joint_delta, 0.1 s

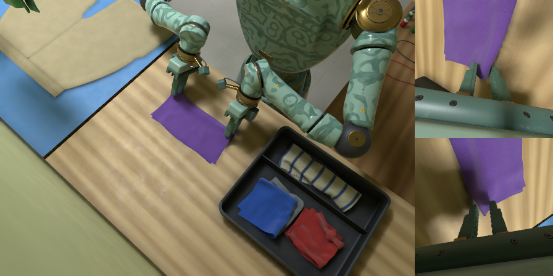R joints 55 35 -59 131 79 -131 28, 471 -135 31, 46 2 -89, 89 -2 46, 20. L joints 80 31 -86 127 82 -120 41, 471 91 30, 46 1 -89, -89 1 -46, 24. Torso joints 214. Base. Camera 855 307 933, -32 -26 -91, -65 76 1

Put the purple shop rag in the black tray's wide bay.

R547506499515612447565506 L537494509506589475557503 B500500500
